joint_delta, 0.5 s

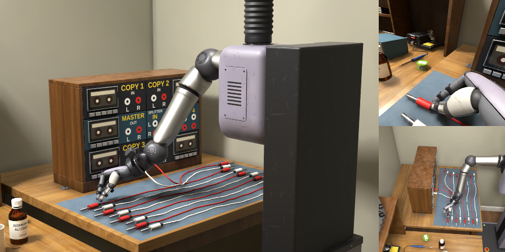R joints 95 2 31 86 -28 28 28, 508 130 828, -7 68 -73, 99 11 1, 0, tips 10 33 105, 14 40 105, 6 37 56, -8 34 50. Torso joints 820. Base. Camera -802 1023 1334, 71 -68 -19, -69 -72 0

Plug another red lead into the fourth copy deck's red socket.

R505501500504502500500500t503517495i502488495m500501498r500501498
